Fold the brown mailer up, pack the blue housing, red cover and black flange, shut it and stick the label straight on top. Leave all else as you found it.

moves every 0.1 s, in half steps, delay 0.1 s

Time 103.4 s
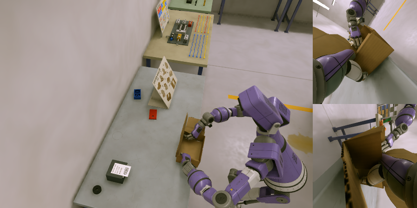C545 R570848512431570518475501403000t515540624i522554626m504552624r488550620e677813551 L555847456468591527471518406005t515454622i521435624m504434624r487432621e591779359

L511502509497500526500t503490496i500499500m500501499e497484498
L512504511494500527500t501491496i500498500e497494501
L510506510493500528500t499490497i500502500m500502500r501502499
L509508509492498530500t497490497m500501500
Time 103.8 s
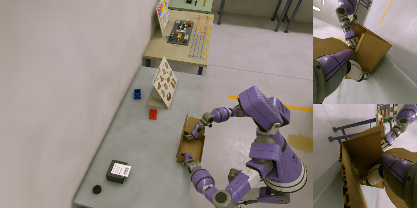C545 R570848512431570518475501403000t516540624i522554626m504552624r488550620e677813551 L556846457451584523468507405007t519456623i521433624m504434624r487434620e590777359

L506514506492498530500t496491497i500502500r500501500
L502518505491498532500t498485495m500501500r500499501
L499516502495498522500t499485494m500501500
L497516501
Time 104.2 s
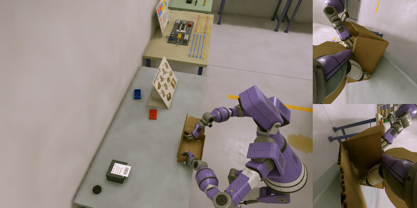C545 R570848512431570518475501403000t516540624i522554626m504551624r488550620e677813551 L557846458437576517470496405009t519459625i521435624m504435624r488434621e592782359

hold
Lr500501500
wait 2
L497516498t499476489i500506498m500503499r500502500
Lt501465480i500513495m500507497r500503499
L497516498t502463478i500514495r500504499
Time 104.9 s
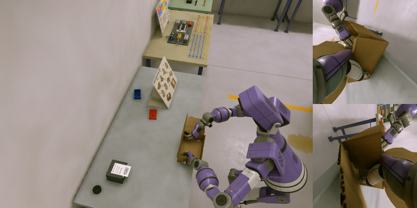C545 R570848512431570518475501403000t516540624i522554626m504551624r488550620e677813551 L557846458437576516471496405007t519458624i521436624m504436624r488436621e592783359

L497516496t502463478i499514495m501508497
hold
Lr500503500
L497516498
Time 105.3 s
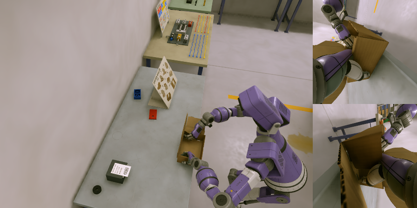C545 R570848512431570518475501403000t516540624i522554626m504551624r488550620e677813551 L557846458437576515471495404004t519457624i520437623m505437623r488438621e592783359

hold
Lr500502500
hold
Lr500501500
Rt499517494i498487495m500499500 Lr500499500
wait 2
Lr500503499
L498518499501504510500t502464479
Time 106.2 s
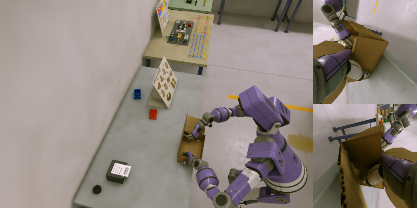C545 R570848512431570518475501403000t515540624i520554626m504552625r488550620e677813551 L557846458436576515471495404003t519456624i520438623m505438623r488437621e592783359

L500518500498504512500
L502518501495504513500r500501500
L503520502492502514500
L505520503491502516500
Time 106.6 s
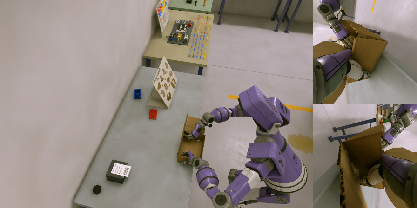C545 R570848512431570519475501403000t515540625i520554626m504552625r488550620e677813551 L557846458435575513471491405003t519456624i520438623m505438623r488438621e592784360

L508520502492502514500r500499500
L510520503492502514500
L510520503492502514500
L510518503494502510500m500505498r500501500
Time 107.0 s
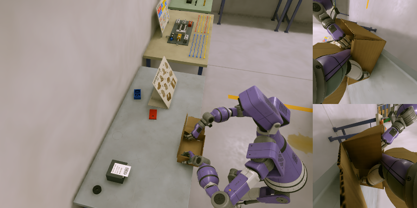C545 R570848512431570519475501403000t515540625i520554626m504552625r488550620e677813551 L557846458430571507472482406003t519456624i520438623m505439623r488438621e591786362

hold
hold
Li501512496r500499500
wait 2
Lt501468483i500509498m500503499
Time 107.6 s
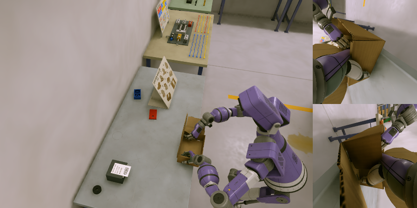C545 R570848512431570519475501403000t515540625i520554626m504552625r488550620e677813551 L557846458428569505473478406003t519456624i520438623m504439623r488438621e591786363

Lt500472486i500507498m500502499r500501500
L509518500503504506500t500474488i500505499m500501500
L509520500507504508500t500476489i501504499
L509520500509504509500t500477490i501503499r500499500
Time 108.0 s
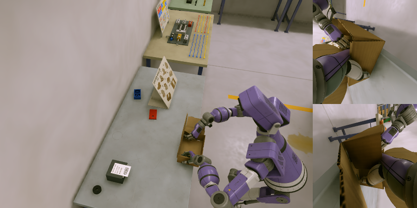C545 R570848512431570519475501403000t515540625i520554626m504552625r488550620e677813551 L557846458428569506473479406004t518458625i520438623m504439623r488438621e591787362

Rt499516494m500498499 L507520499509504509500t499478490m500500499r500498500
L508520498510506510500i500502500
L506522497509506512500t499478491m500499500r500501500
L506522497508506511500i500501500
